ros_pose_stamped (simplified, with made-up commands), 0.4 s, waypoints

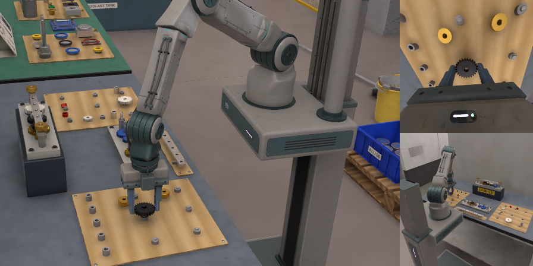R 516 311 38, 0 0 -100, -100 1 0, 53. Base. Camera 768 1485 870, -28 -84 -46, -96 29 5
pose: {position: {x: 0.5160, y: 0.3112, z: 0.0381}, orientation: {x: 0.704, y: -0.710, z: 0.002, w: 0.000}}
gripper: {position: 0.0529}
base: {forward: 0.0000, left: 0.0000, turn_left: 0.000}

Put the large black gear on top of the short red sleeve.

pose: {position: {x: 0.5126, y: 0.2729, z: 0.1014}, orientation: {x: 0.704, y: -0.710, z: 0.002, w: 0.000}}
gripper: {position: 0.0428}
base: {forward: 0.0002, left: 0.0000, turn_left: 0.000}
